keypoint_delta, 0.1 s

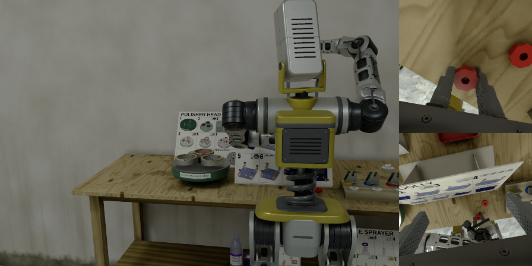R 449 212 1705, 0 100 1, 99 0 -17, 110. L 417 565 1459, -1 100 0, 98 1 19, 30. Base. Camera 594, -1 21 98, 100 3 0

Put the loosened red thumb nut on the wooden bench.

R500500500 L506512497473500494531500506
